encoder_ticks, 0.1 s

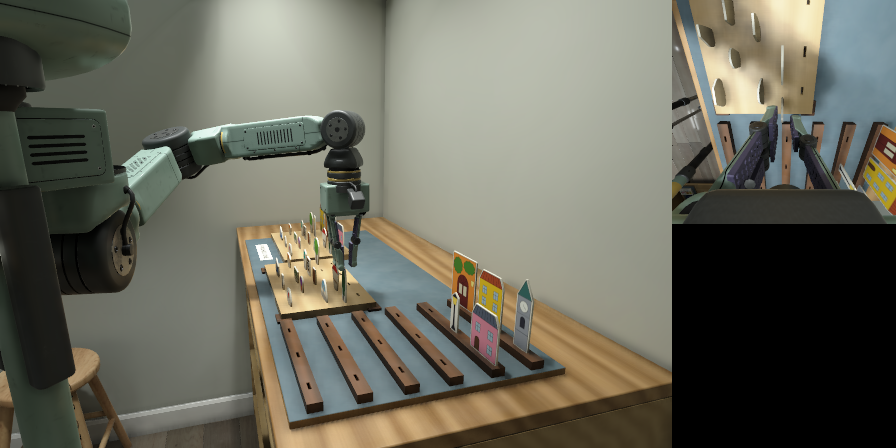R joints -36 105 77 112 71 95 55, 626 -173 119, 0 -1 -100, 71 -70 1, 16. Torso joints 618. Base. Camera -54 -545 369, 84 49 -23, 50 -87 -1
1642,3248,2928,3326,2855,3128,2677,16,618,0,0,2048

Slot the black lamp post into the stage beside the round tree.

1682,3277,2908,3284,2823,3150,2666,16,618,0,0,2048
